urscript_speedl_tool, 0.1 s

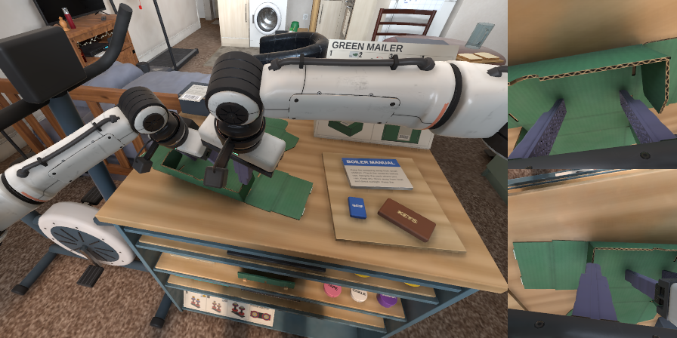R -19 351 342, 0 93 38, -88 -18 44, 0. L -124 413 465, 23 85 47, -90 0 44, 84. Base. Head 5 44. Camera 432, 0 69 72, 100 0 0

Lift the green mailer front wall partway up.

speedl(in_tool([-0.042, -0.003, 0.042, 0.00, 0.00, 0.00]), a=5) # right
rq_move(255) # right
speedl(in_tool([0.000, 0.000, 0.000, 0.00, 0.00, 0.00]), a=5) # left
rq_move(88) # left
set_base([0.000, 0.000, 0.00])
set_head([0.00, 0.00])
